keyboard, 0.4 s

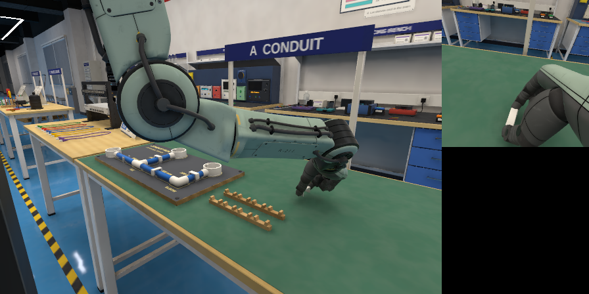R 243 305 644, -28 87 42, 80 -4 60, 17, tips 19 29 148, 20 78 150, 8 52 84, -13 49 75. Camera 337, 0 27 96, 100 1 0

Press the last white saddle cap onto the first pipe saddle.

> a17 r64 w30 x15 middle 0 0 -4 ring 0 1 -3
